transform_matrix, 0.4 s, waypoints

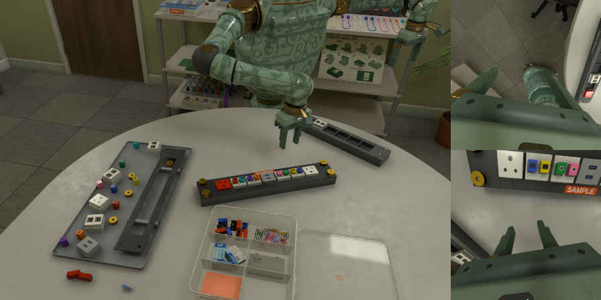R 491 -282 85, -1 0 -100, 2 -100 0, 47. L 435 293 234, 0 0 -100, 0 -100 0, 110. Base. Camera 1196 -938 763, -69 40 -61, 50 87 1
right matrix: 1.000 0.024 -0.006 0.491 0.024 -1.000 -0.002 -0.282 -0.006 0.002 -1.000 0.085; gripper: 0.047
left matrix: 1.000 0.001 -0.001 0.435 0.001 -1.000 -0.001 0.293 -0.001 0.001 -1.000 0.234; gripper: 0.110
base: 0.000 0.000 0.000

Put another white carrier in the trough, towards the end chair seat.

right matrix: 0.987 -0.163 -0.007 0.478 -0.163 -0.987 -0.006 -0.426 -0.006 0.007 -1.000 0.085
left matrix: 1.000 0.001 -0.001 0.435 0.001 -1.000 0.000 0.293 -0.001 0.000 -1.000 0.234
